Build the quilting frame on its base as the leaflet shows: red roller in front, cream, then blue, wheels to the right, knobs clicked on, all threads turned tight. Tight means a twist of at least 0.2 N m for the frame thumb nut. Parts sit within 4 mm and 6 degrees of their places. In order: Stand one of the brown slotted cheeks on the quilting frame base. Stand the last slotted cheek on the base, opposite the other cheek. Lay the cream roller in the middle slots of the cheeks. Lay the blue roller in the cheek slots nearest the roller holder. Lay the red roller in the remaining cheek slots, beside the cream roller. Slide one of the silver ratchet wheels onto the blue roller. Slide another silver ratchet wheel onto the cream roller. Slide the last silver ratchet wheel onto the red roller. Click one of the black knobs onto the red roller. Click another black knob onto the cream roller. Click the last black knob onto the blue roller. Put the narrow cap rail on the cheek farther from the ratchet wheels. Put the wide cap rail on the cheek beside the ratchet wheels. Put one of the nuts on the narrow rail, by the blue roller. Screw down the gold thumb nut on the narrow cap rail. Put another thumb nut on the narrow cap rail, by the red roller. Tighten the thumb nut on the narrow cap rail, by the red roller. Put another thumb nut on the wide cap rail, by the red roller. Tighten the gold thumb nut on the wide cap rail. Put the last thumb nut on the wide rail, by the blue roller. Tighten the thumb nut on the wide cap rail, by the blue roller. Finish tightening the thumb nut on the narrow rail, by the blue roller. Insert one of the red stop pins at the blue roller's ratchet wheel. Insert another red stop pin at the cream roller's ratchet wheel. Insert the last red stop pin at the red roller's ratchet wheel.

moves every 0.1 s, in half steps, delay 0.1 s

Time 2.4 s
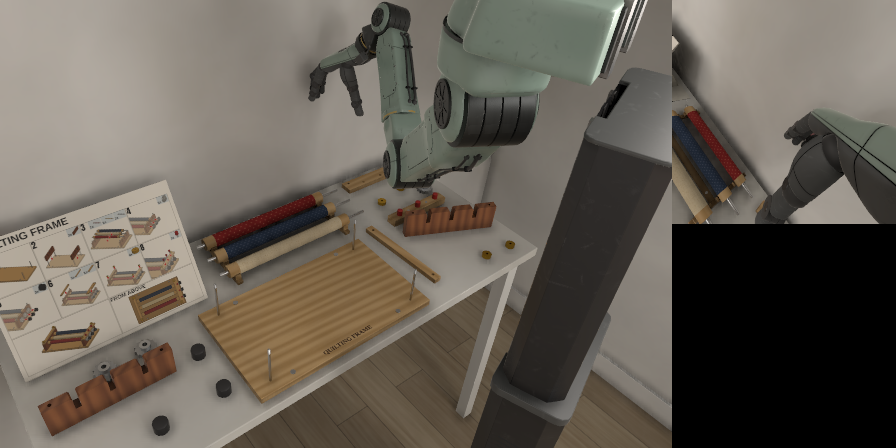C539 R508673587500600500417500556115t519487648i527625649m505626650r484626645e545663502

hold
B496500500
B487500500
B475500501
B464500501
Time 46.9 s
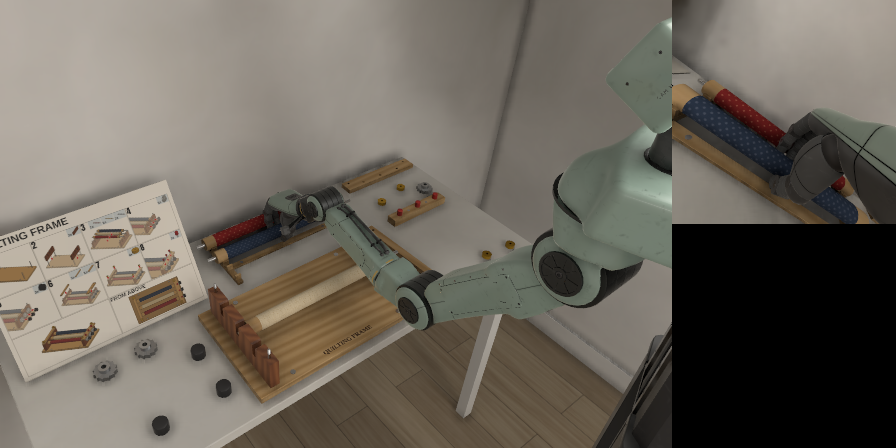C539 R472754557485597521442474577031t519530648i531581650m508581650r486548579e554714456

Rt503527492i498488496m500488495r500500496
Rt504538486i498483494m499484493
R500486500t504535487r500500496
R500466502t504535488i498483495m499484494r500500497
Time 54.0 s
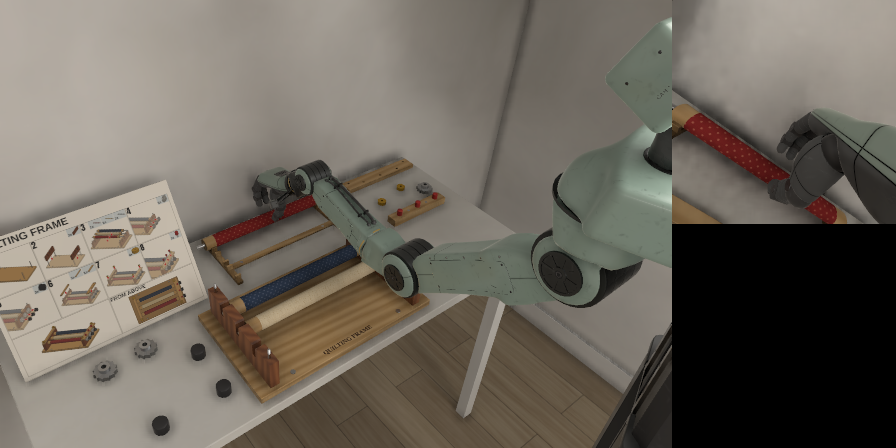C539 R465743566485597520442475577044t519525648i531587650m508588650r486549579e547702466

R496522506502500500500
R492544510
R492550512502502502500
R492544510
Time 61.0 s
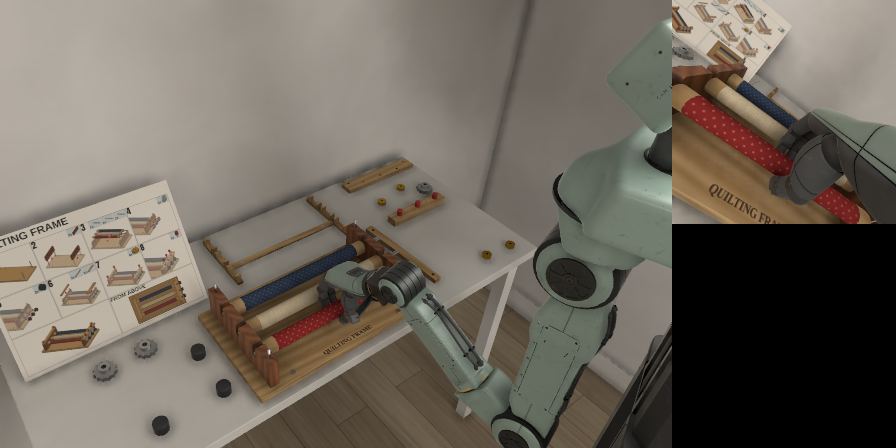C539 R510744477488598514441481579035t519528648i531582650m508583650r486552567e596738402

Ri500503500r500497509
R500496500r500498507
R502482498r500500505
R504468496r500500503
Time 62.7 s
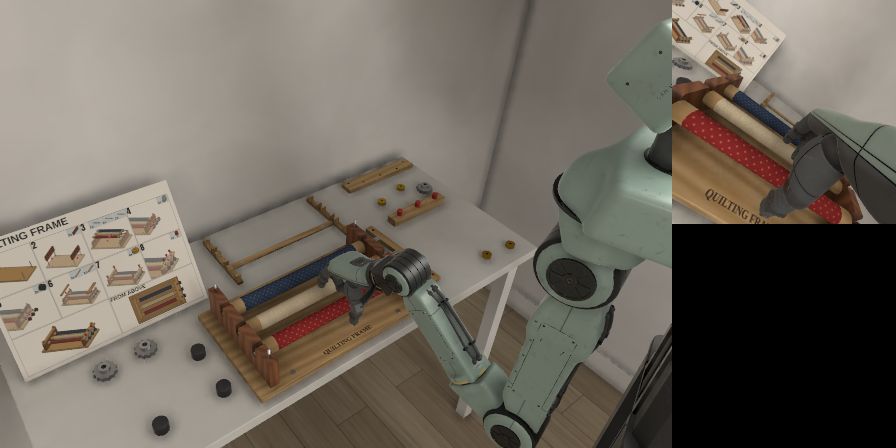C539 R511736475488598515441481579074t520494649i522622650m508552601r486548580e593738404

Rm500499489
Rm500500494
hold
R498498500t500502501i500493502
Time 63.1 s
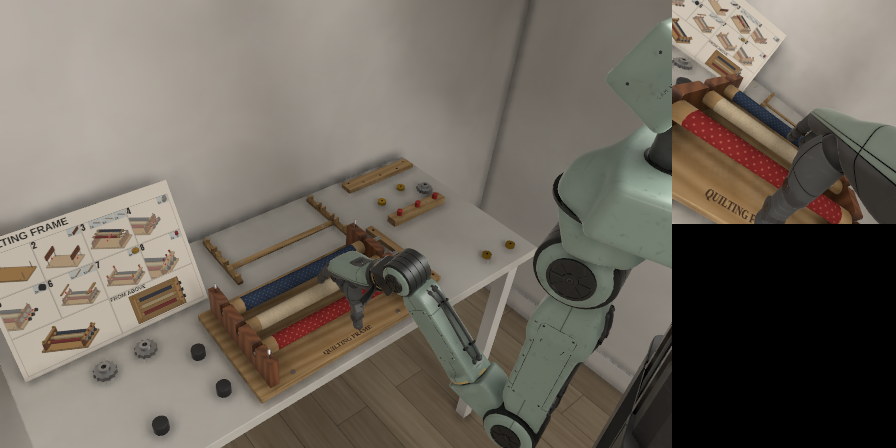C539 R511736475488598515441481579083t520487647i520625648m508552590r486548580e593738404

R488480498500496498500t500505501i500490501
R472464495502492494500t500508501i500487501
R442470492502488492500t500511501i500489500
R414484487502486490500t500510500i500490500
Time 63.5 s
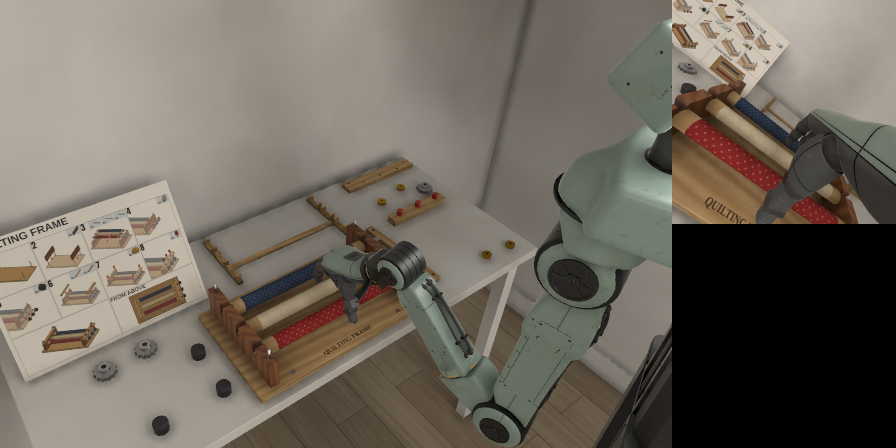C539 R507731475490598515438482576071t520492648i520612650m508553590r486548580e588738408

R399490483504486490500t500507499i500490500
R395490484504486492500t500505499i500489500
R395492482502486492500t500507500i500489500
R395494484502486492500t500510500i500489500
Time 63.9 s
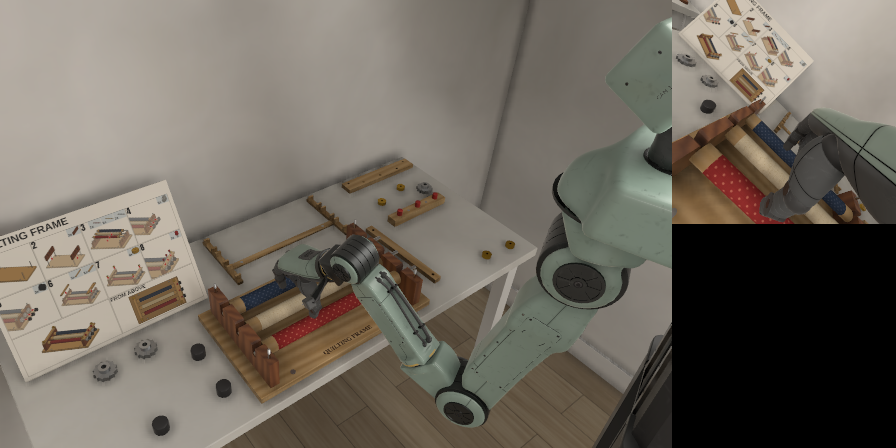C539 R485729471496599517429486569054t520503649i520599650m508553590r486548580e571735415

R395498484504486492500t500511500i500489500
R395500484504486492500t499511500i500489500
R395504484504486492500t500511500i500495500
R397510483504484492500t500511500i500496500
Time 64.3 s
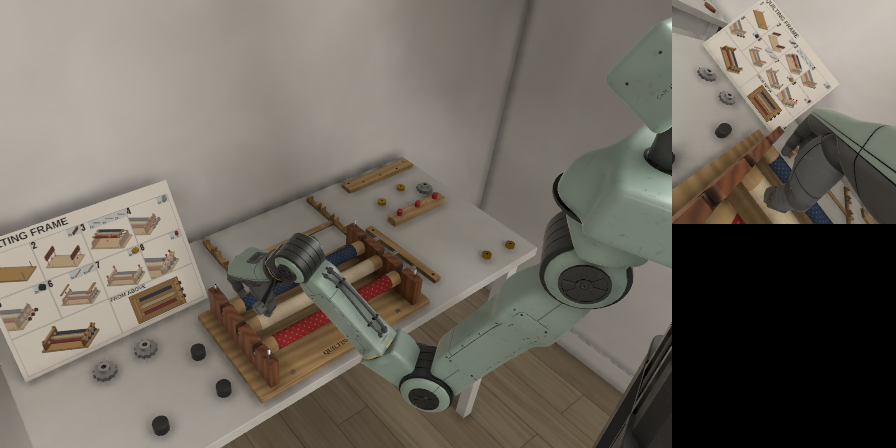C539 R462728467502598519421490560035t519515649i520586650m508553590r486548580e553728419

R397516481506484494500t500510500
R397520483506486496500t500502499i500495499
R397524483506486494500t501513497i502483496m500500497r500500497
R399526483506484494500t500501500i499500500m501500500r501500500
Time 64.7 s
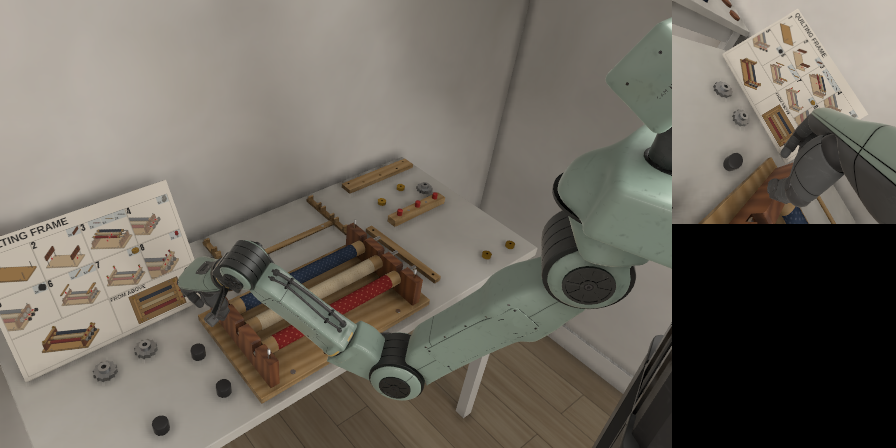C539 R436733463508597524413495550021t520526648i521579649m508552589r486548579e534717419

R405526485506486496500t500502501i499504501m500500501r500500501
R411526485506488496500
R420526487504488496500
R426524489504488498500
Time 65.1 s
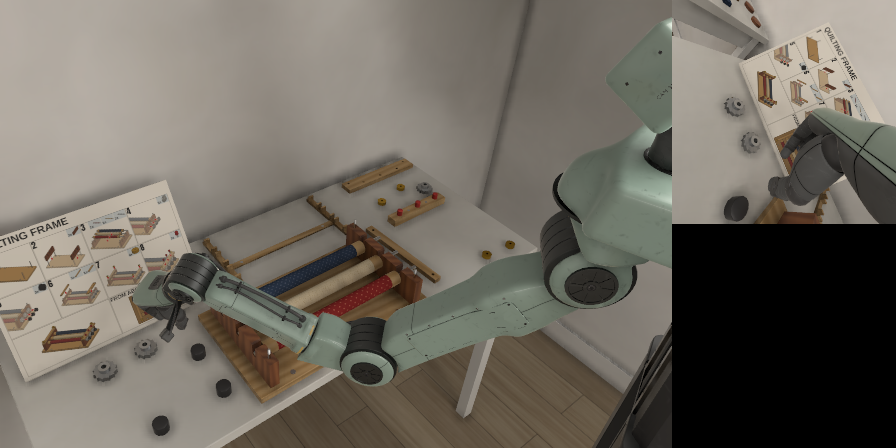C539 R416738459512595528409499541021t520528649i520583650m508553590r487548580e521705418

R434524492504488498500
R452534494504490498500
R472542495504492500500
R488532498502494502500
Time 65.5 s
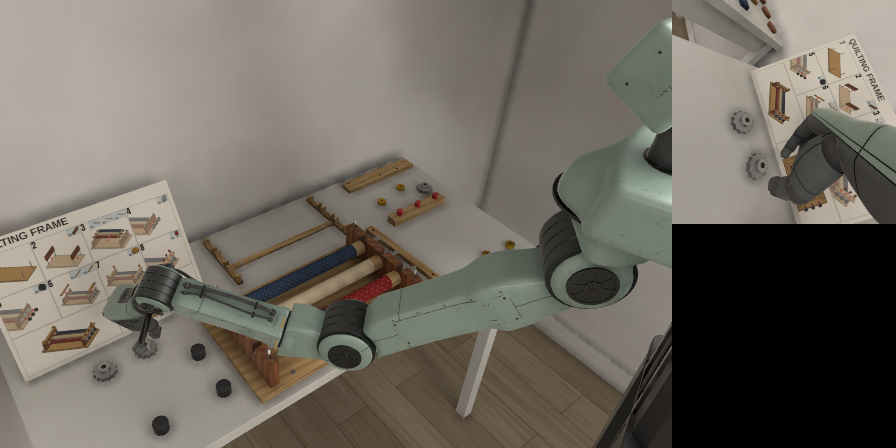C539 R406744457513594532406501535021t520528649i520583650m508553590r486548580e513697418

hold
hold
R502502502500500500500
hold
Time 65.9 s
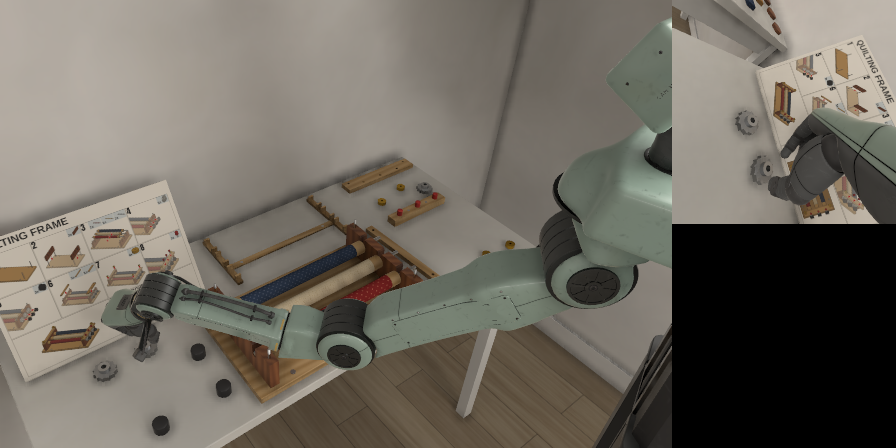C539 R405747457512594533406500533021t520528649i520583650m508553590r486548580e513696418

hold
R500516502
R500532504
R500538504
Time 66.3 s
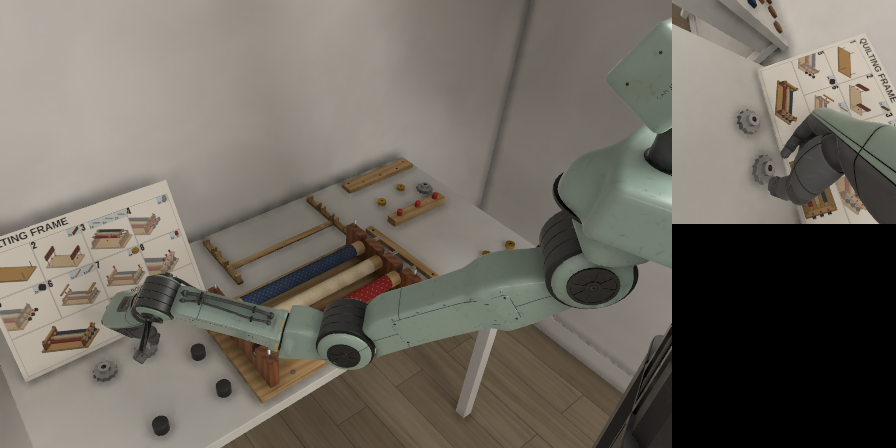C539 R405749458512594533406500533021t520528649i520583650m508553590r486548580e513696418

R500534502
R500520500500500502500
R500506500
hold
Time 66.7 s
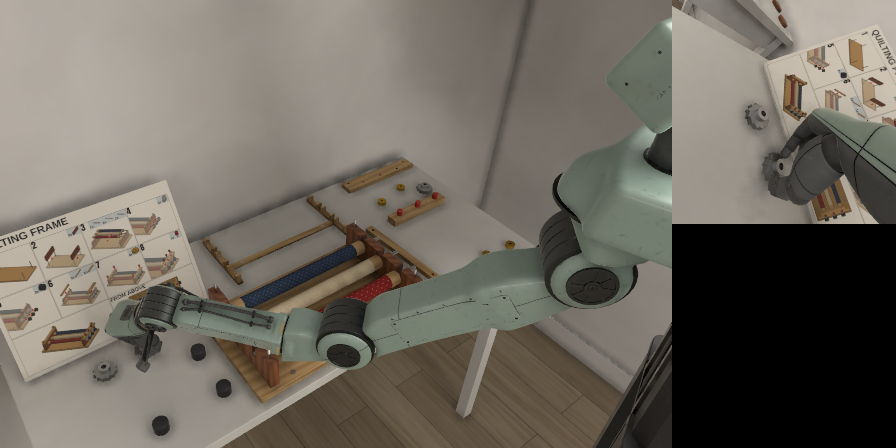C539 R405755458511594533406500533021t520528649i520583650m508553590r486548580e513696418

hold
Rt500504500i500497500
Rt500506500i501496500
Rt500506500i501495500
Rt500506500i501495500
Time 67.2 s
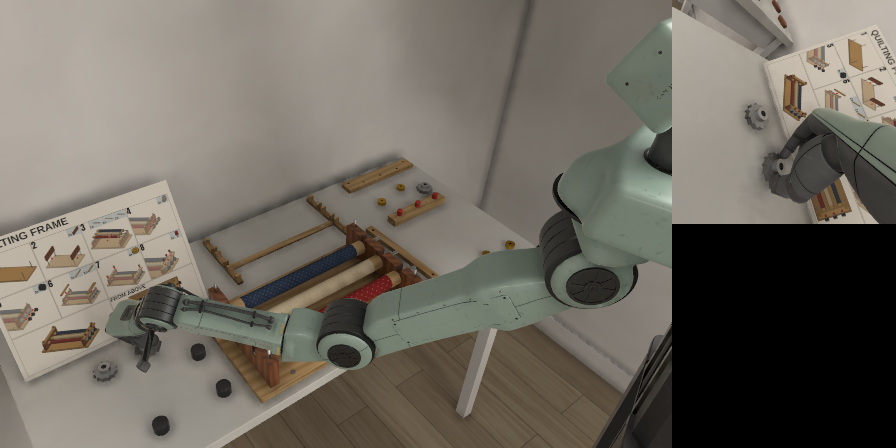C539 R405755458511594533406500533015t519533649i521580650m508552590r486548580e513697418

Rt500505500i500495500
Rt500505500i500495500
Rt500500499i500495500
Ri500497500
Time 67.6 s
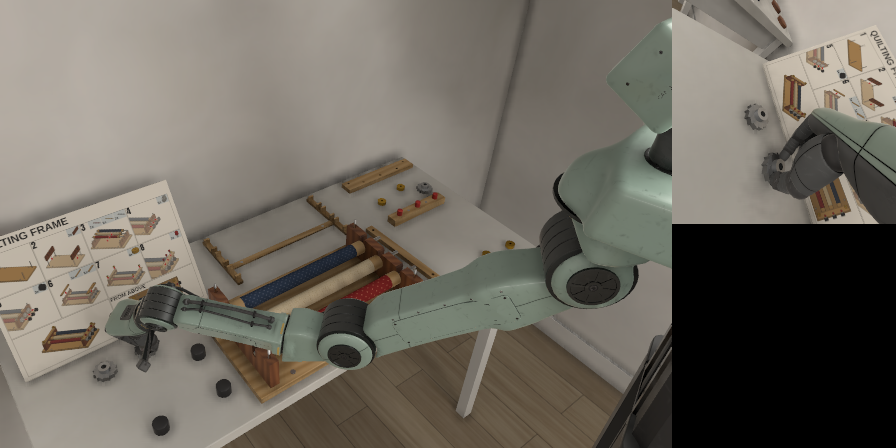C539 R405755458511594533406500533010t519536649i521576651m508552590r486548580e513697418

Rt501508498i501493498m500500499r500500499
Rt501516496i502488496m500499496r500500496
Rt502521494i503483494
Rm500500496r500500496
R500490500498500500500t503518495i503482494m500500496r500500497
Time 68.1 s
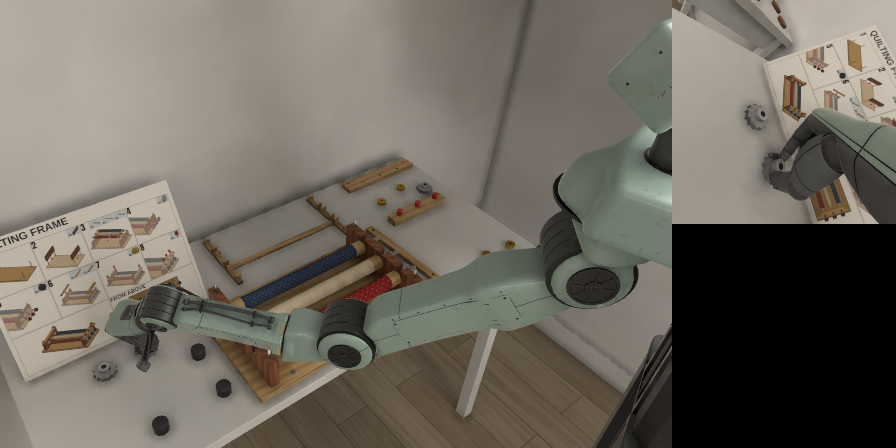C539 R405755458511594533406499533007t519538648i521576650m508552586r486548577e513697418

R500468500496502500500m500500496r500500497
R504438506492504502500i503481494m500500496r500500497
R512416510484508505500m500500496r500501497
R525414517480510507500
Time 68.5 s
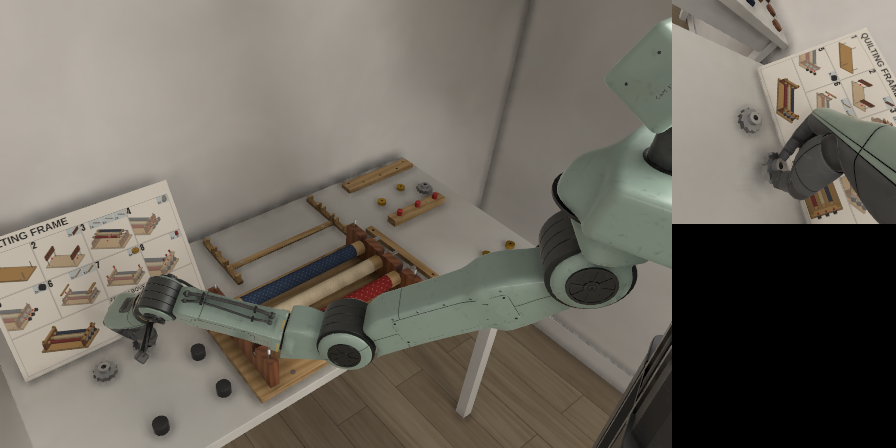C539 R405748458511595529406500534007t519538648i521576650m508552582r487548573e514697419

R539426527482510511500m500500496r500501497
R551440530484510513500
R563450536484510515500m500501497r500501497
R576456543485510517500
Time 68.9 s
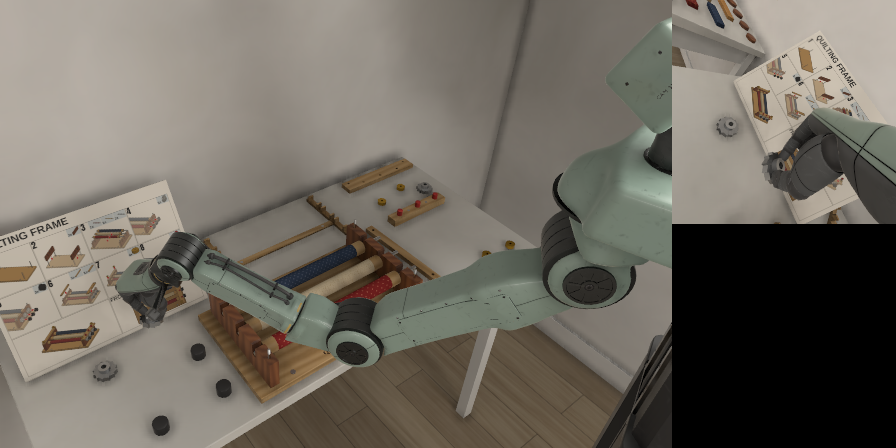C539 R413732462504599516409497541007t519539648i521576651m508552578r486550570e519702424

R584462549485512517500
R588464551485512517500t503516495m500501499r500501499
R592466551485512517500
R592466551485512517500
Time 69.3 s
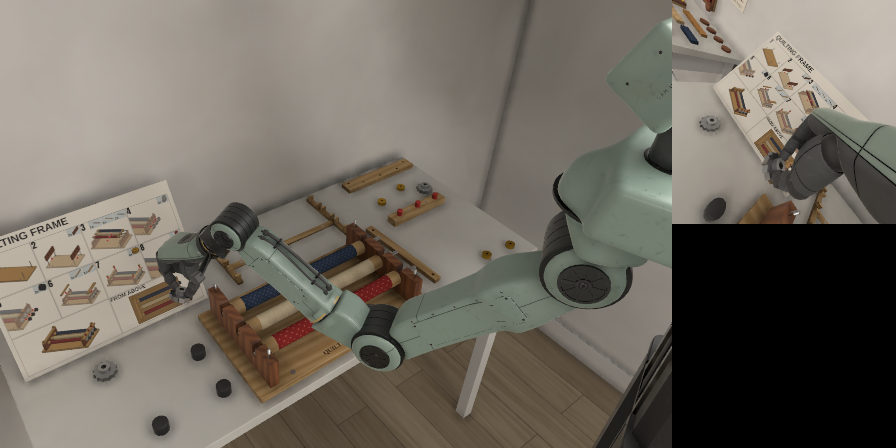C539 R430723472491599505414489549007t519539648i521576651m508553576r486551568e532713430

R592466553485512517500
R592466553485512519500
R594468553485512519500
R594470553485510519500
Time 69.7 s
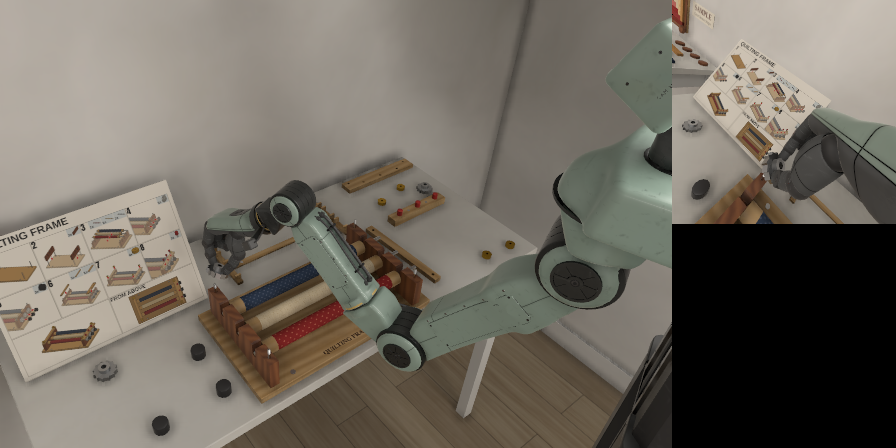C539 R452714484475597495421483559008t519539648i521576651m508554576r486551567e548721437

R594476555483512519500
R594482555483512519500
R594488557485512519500
R596494557485512519500
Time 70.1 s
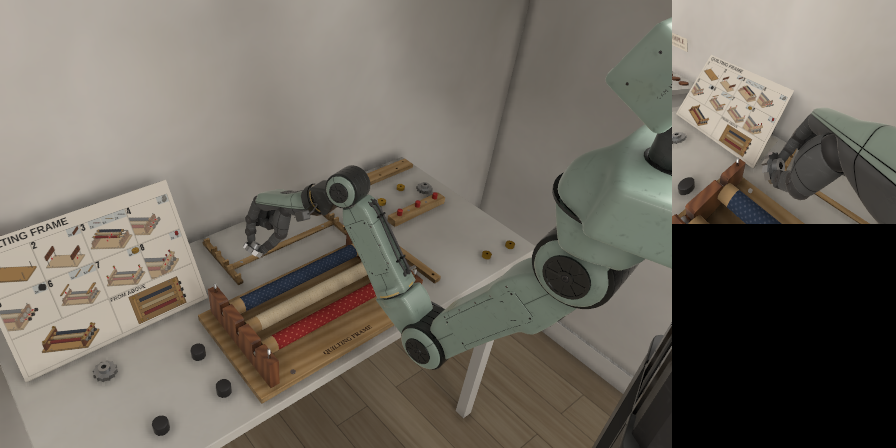C539 R469709494462592487428480567008t519539648i521576651m508554576r486551567e558724440

R594500557481510519500
R592506559478508515500
R592514561478504511500
R590518561476502509500
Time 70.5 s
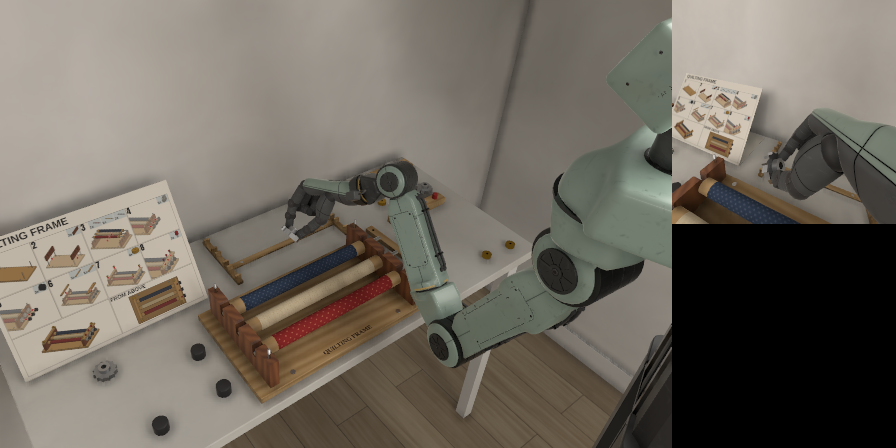C539 R492709508448582477437481575008t519539648i521576651m508554576r486551567e574727445

R586524561476502509500
R586530559476500507500
R584536559476500507500
R582538559478502507500
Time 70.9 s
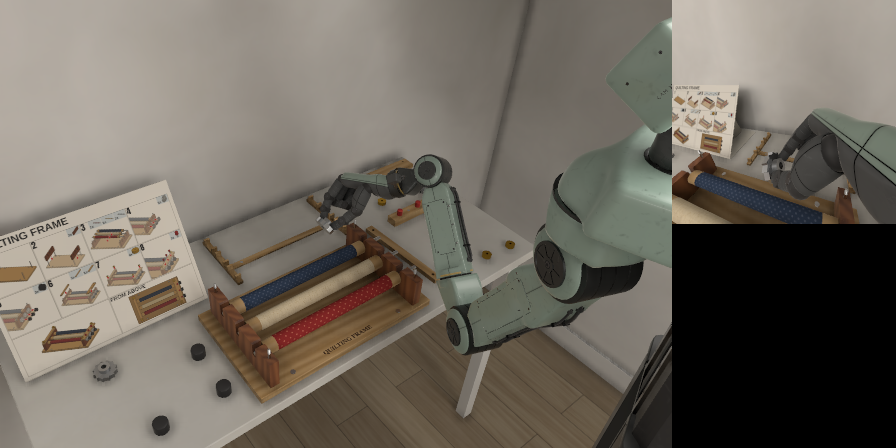C539 R508714519443574464438490578008t519539648i521576651m508554576r486551567e581726450

R580544557478502507500
R578546557478502507500
R576548555478500507500
R574548556478500507500
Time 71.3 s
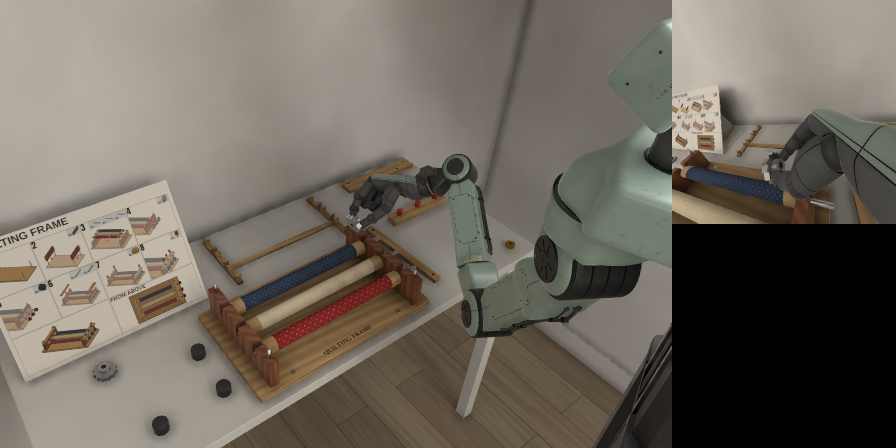C539 R526723532438563453439500579008t519539648i521576651m508554576r486551567e589722457

R570544552480502505500
R564538546484502505500
R557536540486502504500t503515496i503480493
R545538532484502505500
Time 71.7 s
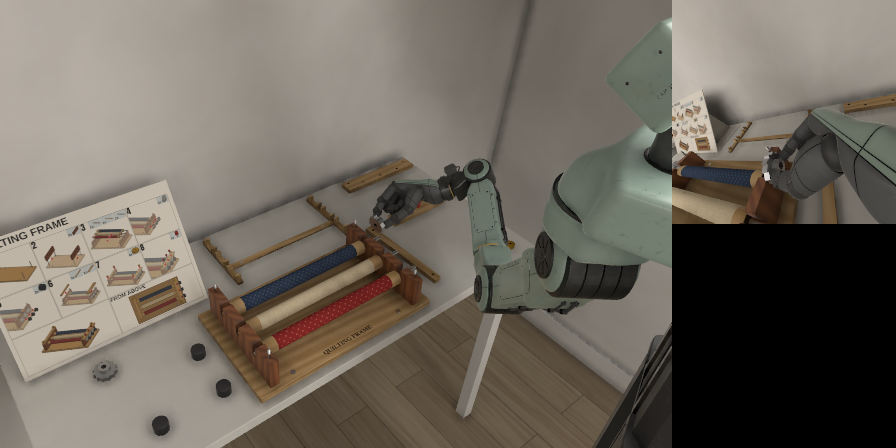C539 R541732543435551444439509579008t519539648i521576651m508554576r486551567e596715468

R535540527484502505500
R529538521486502504500
R512536506488504504500
R488536488490506506500
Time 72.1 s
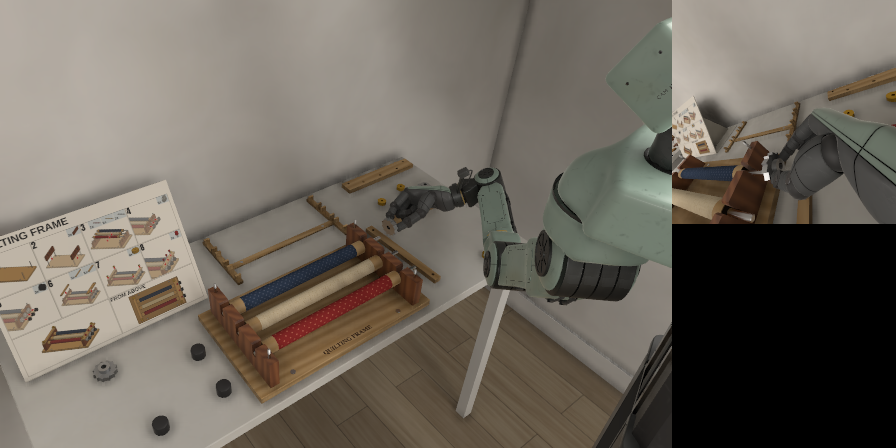C539 R550740549432541439439516578008t519538648i521576650m508554576r486551567e601707477

R477528481494506506500
R482512487
R490504492
R496500498500500500500
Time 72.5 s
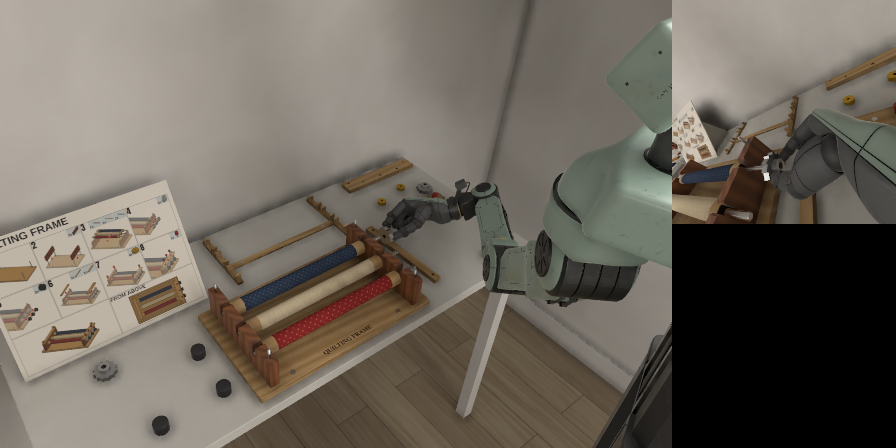C539 R546745547429535439441517579008t519538648i521576650m508554576r486551567e600710474

hold
hold
R496498494500506498500
R492496490502510498500
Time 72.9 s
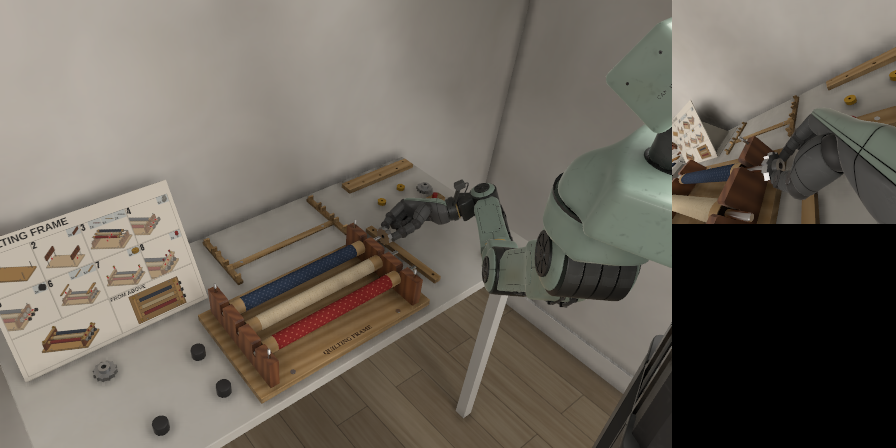C539 R546745546429535439441517579008t519538648i521576650m508554576r486551567e600710474

R490496486502506498500
R490496488
R490500492
R490500494
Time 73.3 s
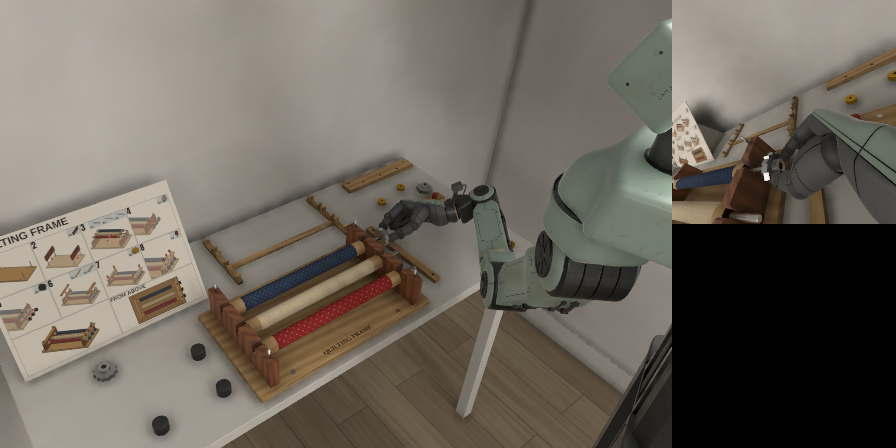C539 R544745544427537443445518582008t519538648i521576650m508554576r486551567e598715467

R494500494
hold
hold
hold
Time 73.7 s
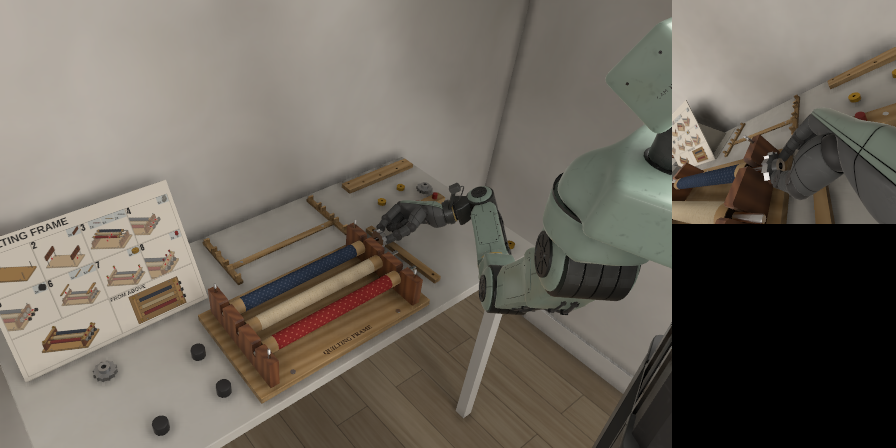C539 R543745543427536443445518582008t520538648i521576650m508554576r486551567e598716466

R492500494
R484498489
R482498487
R482500487
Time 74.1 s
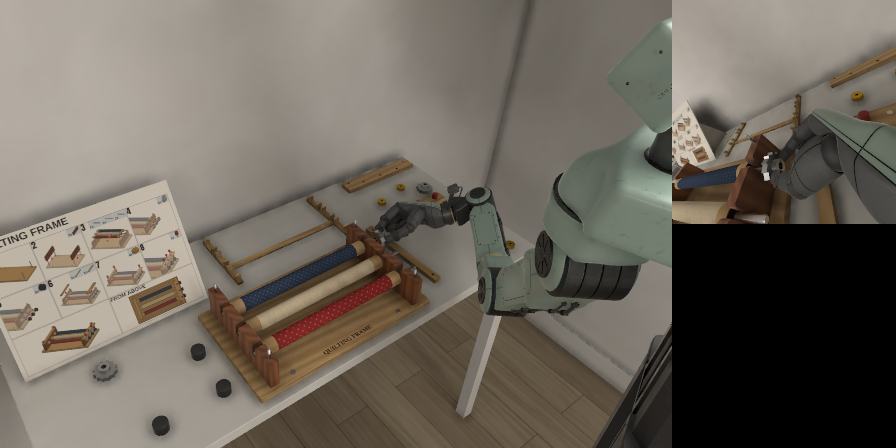C539 R541745542427536442445518581008t520538648i521576650m508554576r486551567e597718464

R484500487
R486500486
R490498492
hold
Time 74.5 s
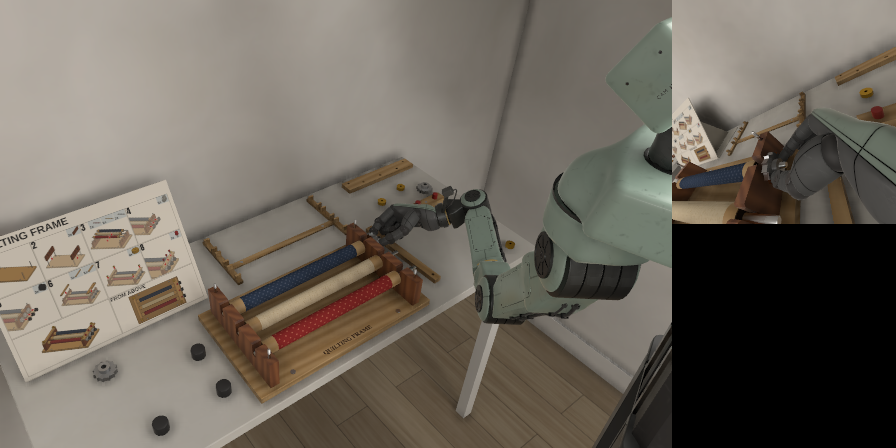C539 R537745539427536443445518582008t520538648i521576650m508554576r486551567e595720462

R500500500
hold
Rt502512497i502485495
Rt501504499i501495499
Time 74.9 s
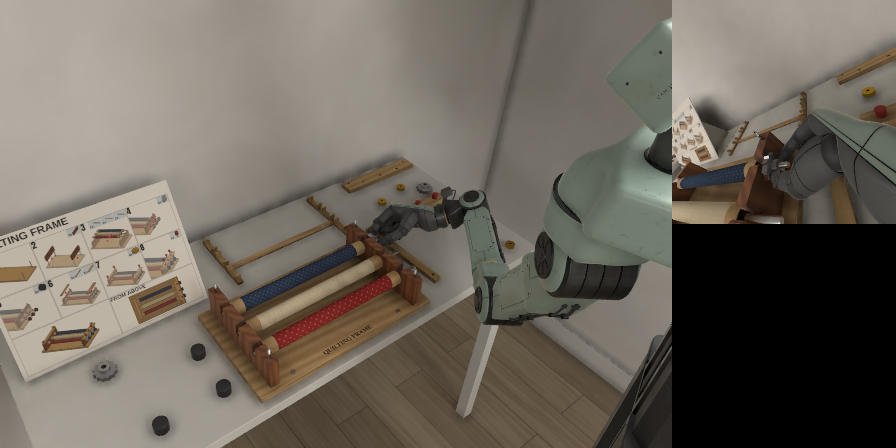C539 R537745539427536442445518582008t520538648i521576650m508554576r486551567e595720462

Rt500499500i500501500
hold
Rt500499500i500501500
Rt500499500i500501500
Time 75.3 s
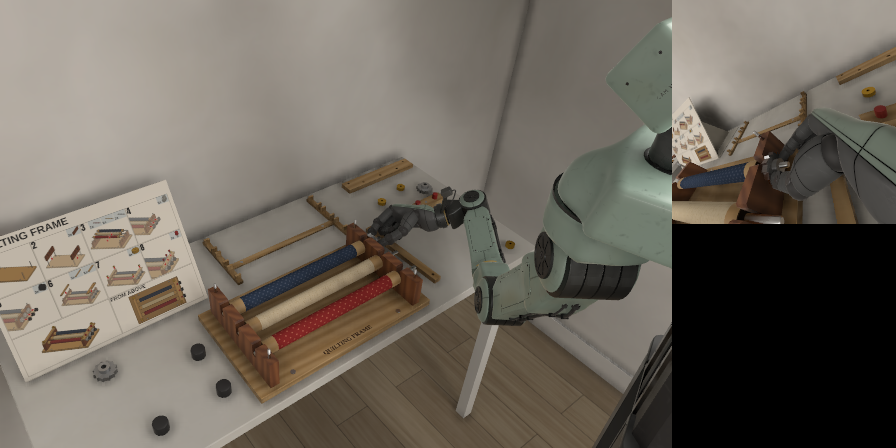C539 R537745539427536442445518581010t519536648i521577651m508554576r486551567e595720462

Rt500497500i499503500
Rt500493500i499506499m500498503r500499503
Rt500492500m500499505r500497507
Rt500495500m500499510r500498509
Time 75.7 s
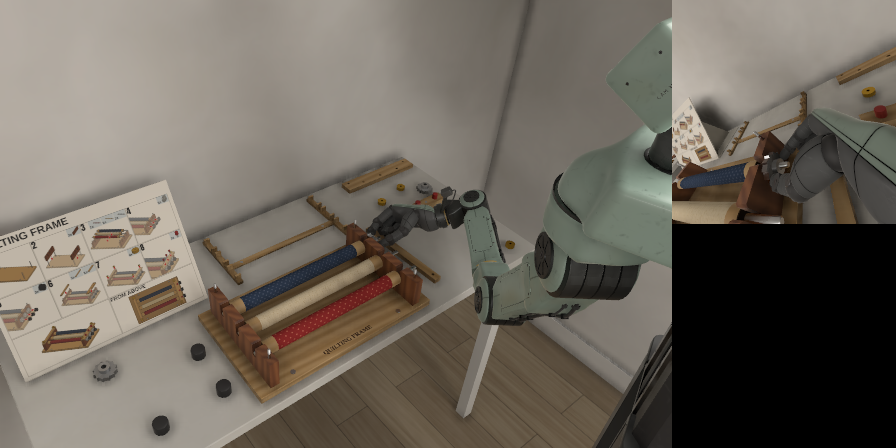C539 R537745539427536442445518581018t519530649i520583650m508553578r486550570e595720462

Ri500501500m500500510r500498508
Rm500500507r500500505
R502500502r500500503
R516500511m500500502
